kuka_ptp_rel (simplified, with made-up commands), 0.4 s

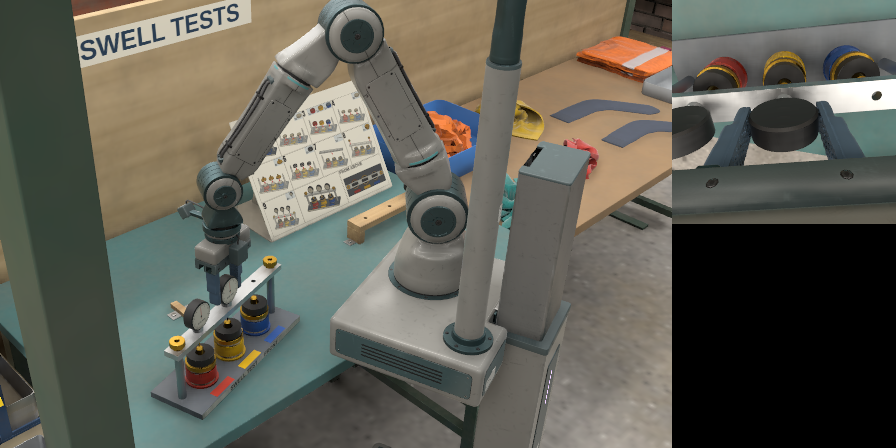R joints -26 21 16 124 -10 36 50, 371 258 1007, 0 0 -100, -3 -100 0, 55. Torso joints 602. Base. Camera -413 1325 1967, 39 -76 -53, -88 -47 2

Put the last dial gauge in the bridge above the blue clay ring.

PTP_REL {A1 0.30, A2 -0.90, A3 0.33, A4 -0.22, A5 0.47, A6 1.10, A7 -0.39}
GRIP(65.9)
